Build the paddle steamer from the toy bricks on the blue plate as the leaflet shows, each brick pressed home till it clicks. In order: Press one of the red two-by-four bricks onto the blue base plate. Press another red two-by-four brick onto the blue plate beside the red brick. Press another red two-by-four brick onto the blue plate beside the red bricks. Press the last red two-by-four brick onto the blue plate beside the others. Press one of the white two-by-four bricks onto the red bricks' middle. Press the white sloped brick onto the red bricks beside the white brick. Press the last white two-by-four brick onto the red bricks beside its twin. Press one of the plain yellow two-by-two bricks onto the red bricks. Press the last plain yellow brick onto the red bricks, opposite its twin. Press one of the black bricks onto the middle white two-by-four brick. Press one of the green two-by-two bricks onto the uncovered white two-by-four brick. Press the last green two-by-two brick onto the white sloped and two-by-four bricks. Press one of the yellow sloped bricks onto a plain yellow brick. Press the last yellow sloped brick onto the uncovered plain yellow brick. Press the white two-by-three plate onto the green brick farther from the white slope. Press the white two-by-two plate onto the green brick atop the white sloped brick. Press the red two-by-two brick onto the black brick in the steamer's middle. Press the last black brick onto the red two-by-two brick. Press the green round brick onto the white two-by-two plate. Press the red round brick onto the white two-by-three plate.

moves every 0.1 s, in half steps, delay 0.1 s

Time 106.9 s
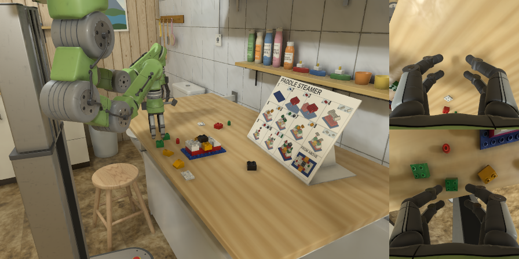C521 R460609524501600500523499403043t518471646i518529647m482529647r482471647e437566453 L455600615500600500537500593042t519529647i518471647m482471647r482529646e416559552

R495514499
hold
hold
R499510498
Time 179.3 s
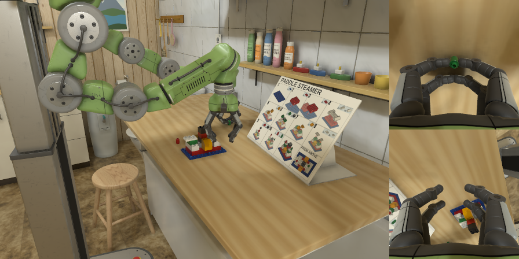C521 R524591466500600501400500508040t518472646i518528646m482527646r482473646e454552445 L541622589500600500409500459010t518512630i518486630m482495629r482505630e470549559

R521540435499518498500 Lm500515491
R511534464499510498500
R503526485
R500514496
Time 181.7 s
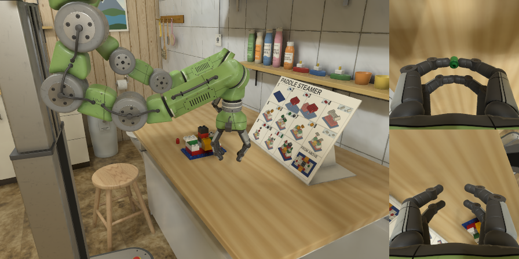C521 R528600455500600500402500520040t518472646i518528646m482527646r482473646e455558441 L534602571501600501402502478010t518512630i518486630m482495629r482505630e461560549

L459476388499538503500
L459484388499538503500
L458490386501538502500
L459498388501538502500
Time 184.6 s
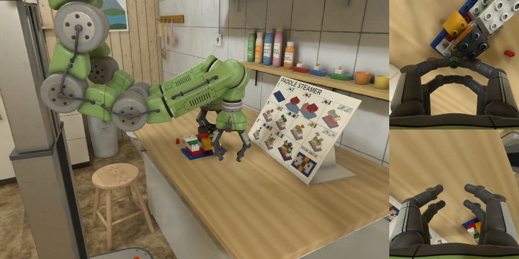C521 R528600455500600500402500520040t518472646i518528646m482527646r482473646e455558441 L518605521501600500407501536010t518512630i518486630m482495629r482505630e445569528

L497508499
hold
hold
L496502500t500492496i500512494m500511493r500489493
L496500500t500497499i500504498m500504498r500496498
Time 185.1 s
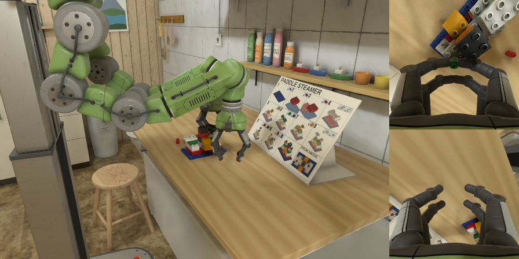C521 R528600455500600500402500520040t518472646i518528646m482527646r482473646e455558441 L518605521502600500407502536010t518513630i518486630m482495629r482505630e445570528

Lt500501500i500500501m500499500r500501500
Lt500502500i500499500
L497500499t500502500i500498500m500498500r500501500
L498496501t500502500i500498500m500498500r500502500
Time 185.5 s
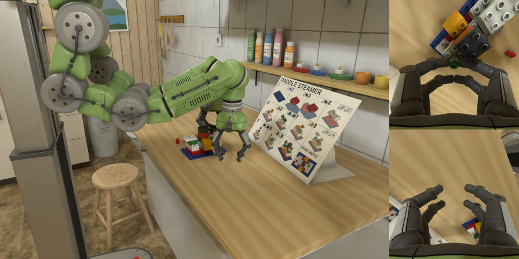C521 R528600455500600500402500520040t518472646i518528646m482527646r482473646e455558441 L518605521501600500407501536013t518514630i518485630m482493630r482507630e445570528

L498484501t500506500i500494500m500493500r500507500
L497466502500502500500t500507500i500493500m500489500r500512500
L484444504500512500500t500504500i500496500
L469428511500526500500t500498500i500501500m500495500r500505500
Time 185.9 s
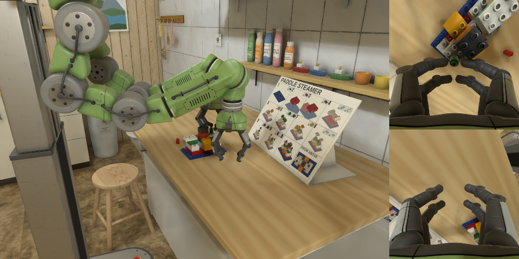C521 R528600455500600500402500520040t518472646i518528646m482527646r482473646e455558441 L518602521501600500407501536023t518520630i518480630m482487630r482513630e445568528

L441444522500550500500t500500501i500500501m500495500r500504500
L417472531501574502500
L403510537500588504500i500499500
L403542539500590504500
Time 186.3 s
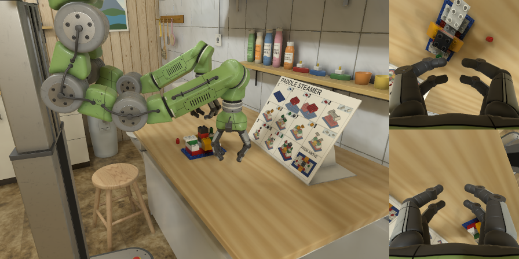C521 R528600455500600500402500520040t518472646i518528646m482527646r482473646e455558441 L507592524502600500424502565025t518520631i518479631m482480630r482520631e434558530

L414570535502578503500
L428586527501566502500
L450586517501546502500
L471574510501526502500
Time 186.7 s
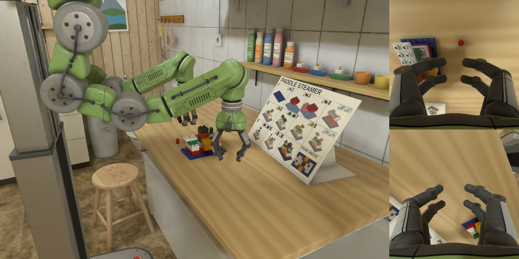C521 R528600455500600500402500520040t518472646i518528646m482527646r482473646e455558441 L491601531501600500466500594026t518521631i518479630m482479630r482521631e415565532

L487552505501512502500
L494532501
L496514500
hold
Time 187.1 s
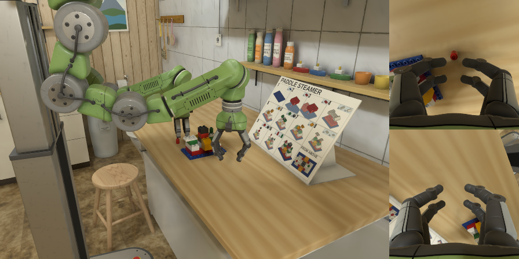C521 R528600455500600500402500520040t518472646i518528646m482527646r482473646e455558441 L485616533499600500483500599026t518521631i518479630m482479630r482521631e410570532

hold
hold
L498510501
L500522500t500496499i500503500m500502500r500497500
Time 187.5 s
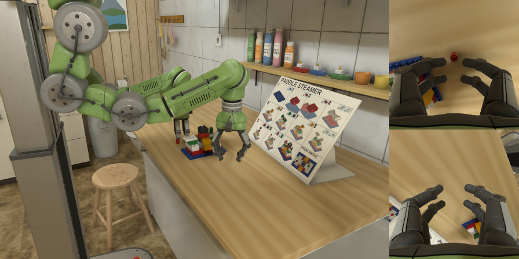C521 R528600455500600500402500520040t518472646i518528646m482527646r482473646e455558441 L485616533500600500483500599026t518521631i518479630m482479630r482521631e410570532

L499526498t500494499i500505500m500504500r500495500
L497522499t500494500
L496514500i500505500m500504500r500495500
L498506501i500505500m500504500r500495500
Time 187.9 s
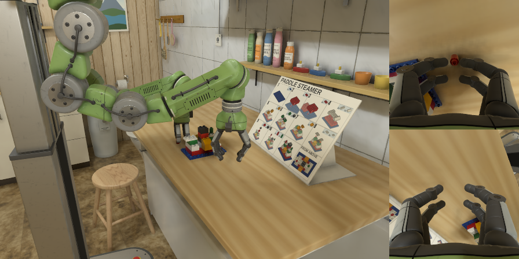C521 R528600455500600500402500520040t518472646i518528646m482527646r482473646e455558441 L485621533499600500483500599017t518516630i518483630m482482630r482517631e410572532

Lt500498500i500505500m500504500r500495500
Lt500502500i500499500m500504501r500495500
Li500499500m500504501r500495500
Lm500505500r500495500
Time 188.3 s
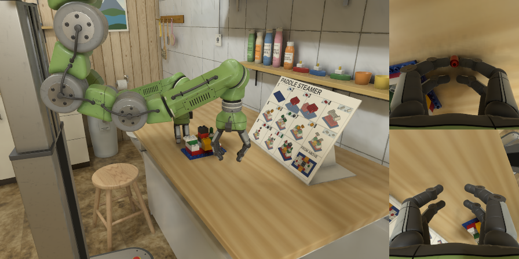C521 R528600455500600500402500520040t518472646i518528646m482527646r482473646e455558441 L485622533500600500483500599013t518514631i518486631m482486630r482512631e410573532

Lm500505500r500495500
Lm500505500r500495500
Lm500505500r500497500
Lt500497499i500503499m500503498r500497498
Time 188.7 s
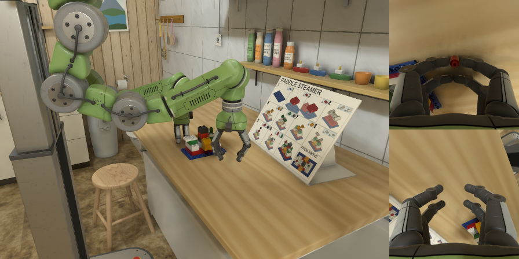C521 R528600455500600500402500520040t518472646i518528646m482527646r482473646e455558441 L485622533500600500483500599016t518516631i518485631m482491631r482506631e409573532

Lt500492496i500510495m500508494r500492494
Lt500493500i500505500m500504499r500498499
L497496499t500497499i500503498m500504498r500496498
L499484498t500494497i500509495m500510495r500491495
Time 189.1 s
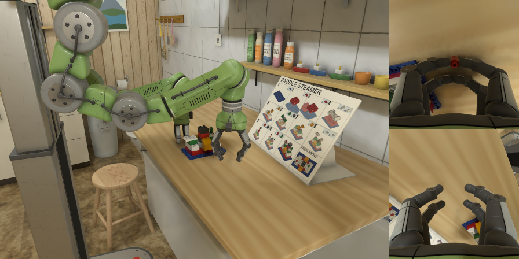C521 R528600455500600500402500520040t518472646i518528646m482527646r482473646e455558441 L485622533500600500483500599011t518513630i518486630m482493630r482505630e409573532

L500464496500506500500t500491494i500516490m500515490r500485490
L503432485500524500500t500491494m500515490r500485490
L506410471500546500500t500490494i500516491m500516489r500484489
L511408455499572498500
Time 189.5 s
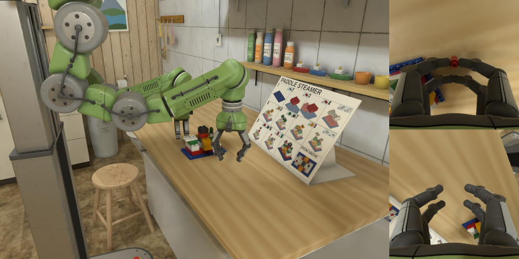C521 R528600455500600500402500520040t518472646i518528646m482527646r482473646e455558441 L486615531500600500490500600010t518513630i518487630m482493630r482505630e411570532

L514420444499590498500m500516490
L517438437499598498500
L516452436499600498500
L516466436497602499500
